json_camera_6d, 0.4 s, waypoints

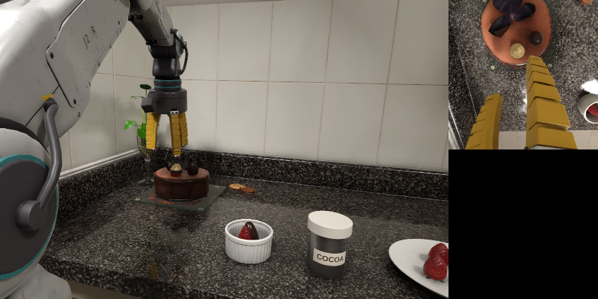R -134 -1 722, -2 95 33, 100 4 -5, 71. Camera 297, 3 -98 -19
{"arm": {"position": [-0.134, -0.001, 0.722], "rotation": [0.061, -0.324, 0.944, 0.998, 0.041, -0.051], "gripper": 0.071}}

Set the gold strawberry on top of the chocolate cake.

{"arm": {"position": [-0.134, -0.009, 0.705], "rotation": [0.062, -0.318, 0.946, 0.998, 0.041, -0.051], "gripper": 0.070}}
